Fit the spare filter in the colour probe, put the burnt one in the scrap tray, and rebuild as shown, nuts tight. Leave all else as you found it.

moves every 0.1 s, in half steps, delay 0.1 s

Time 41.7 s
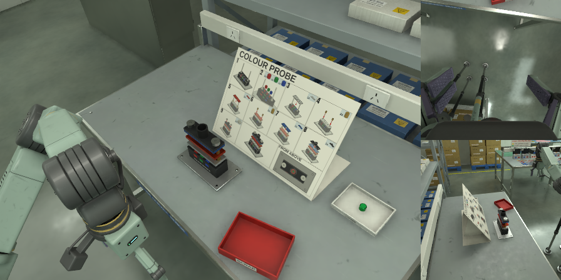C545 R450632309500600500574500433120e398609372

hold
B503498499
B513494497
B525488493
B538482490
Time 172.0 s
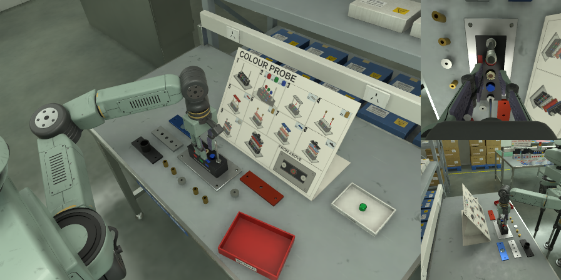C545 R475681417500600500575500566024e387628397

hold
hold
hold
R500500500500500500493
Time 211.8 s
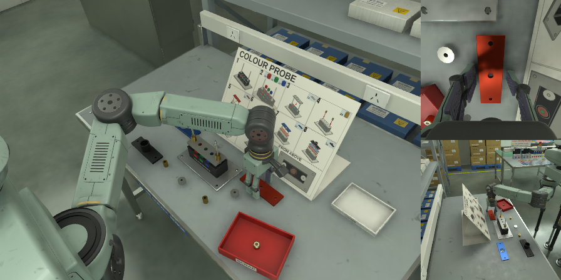C545 R513695390500600501576500566055e424626403

hold
hold
hold
hold
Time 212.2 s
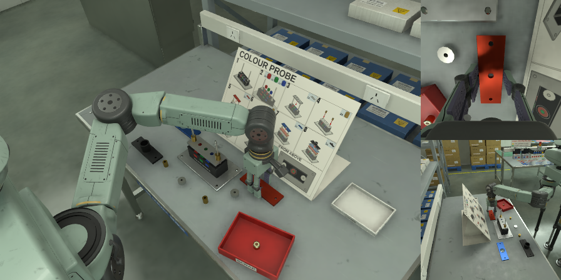C545 R513695390500600501576500566044e424626403

R500500500500500500494
hold
R500482500
R499454499
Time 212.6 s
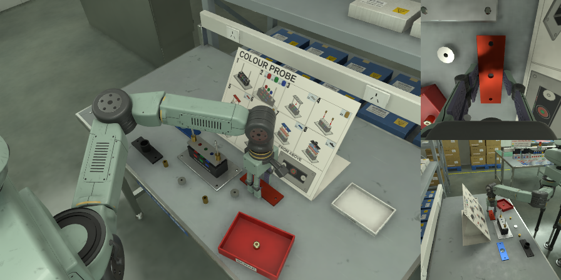C545 R513695390500600500576500566044e424625403

R497422500
R493398504
R487388510
R480388514e484480493
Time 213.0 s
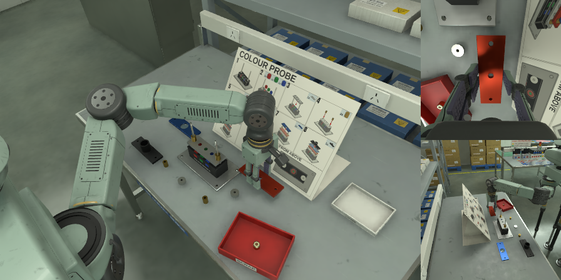C545 R513678391500600501576499566043e422617400

R471392521e479490496
R459402530
R444414540499500501500
R430430549
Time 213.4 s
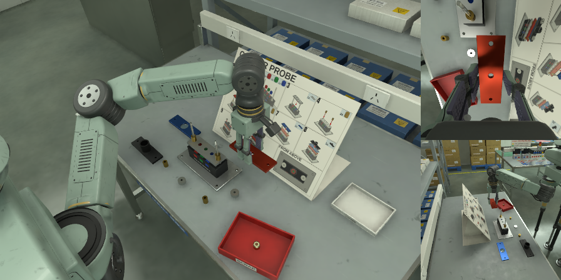C545 R506656395500600500576499565043e415613399

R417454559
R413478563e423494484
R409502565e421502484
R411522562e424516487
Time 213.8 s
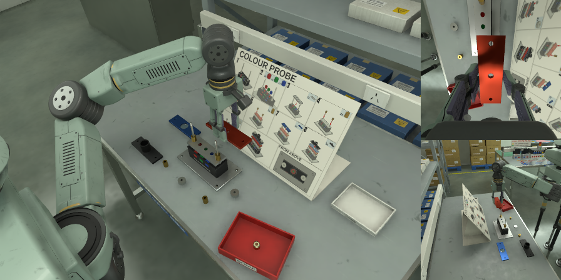C545 R488648408501600500576500565043e400612396

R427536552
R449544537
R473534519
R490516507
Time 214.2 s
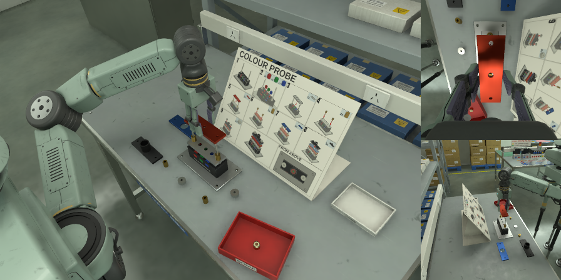C545 R475656417500600500576500565043e390618395

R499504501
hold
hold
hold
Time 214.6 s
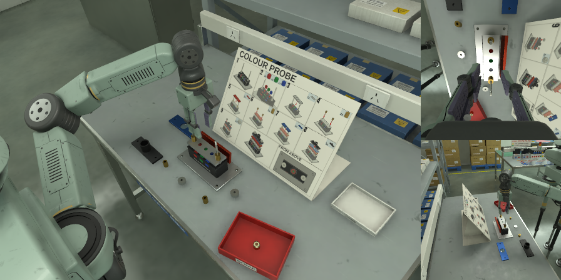C545 R474657417500600500576500565038e390618395

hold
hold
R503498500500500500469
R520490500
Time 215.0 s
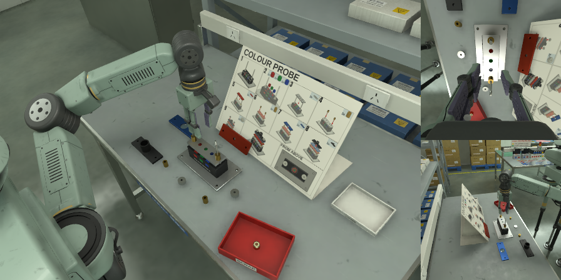C545 R475656417500600500576500565038e390618395

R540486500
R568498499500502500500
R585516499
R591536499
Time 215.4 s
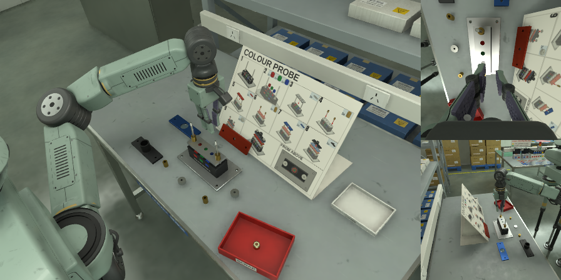C545 R487656417500600500576500565010e401617398

R586552501
R575566501501502499500
R565576499
R551586500501502499500
